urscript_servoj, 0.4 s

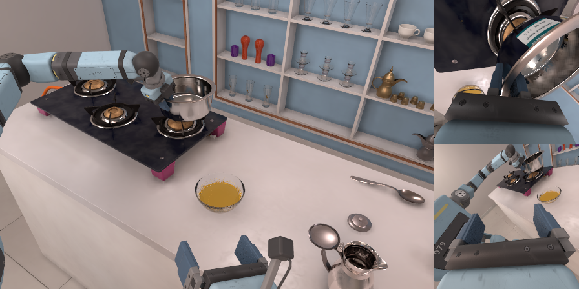R joints 45 13 -21 106 -74 77 -16, 533 -46 1210, -22 97 -7, 92 18 -34, 94. L joints 37 90 -34 106 -106 81 -33, 508 653 1066, 29 22 -93, 71 60 36, 17. Torso joints 284. Camera 472 -360 1662, 16 78 -61, 98 -20 0
servoj([0.7897, 0.2298, -0.3691, 1.8510, -1.2890, 1.3395, -0.2776]) # right
rq_move(0) # right
servoj([0.6544, 1.5735, -0.5870, 1.8531, -1.8547, 1.4166, -0.5715]) # left
rq_move(208) # left
set_torso([0.284])

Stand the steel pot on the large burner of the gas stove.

servoj([0.7830, 0.2316, -0.3680, 1.8547, -1.2885, 1.3393, -0.2824]) # right
servoj([0.6675, 1.6760, -0.7353, 1.8938, -1.8459, 1.2625, -0.5329]) # left
rq_move(255) # left
set_torso([0.287])
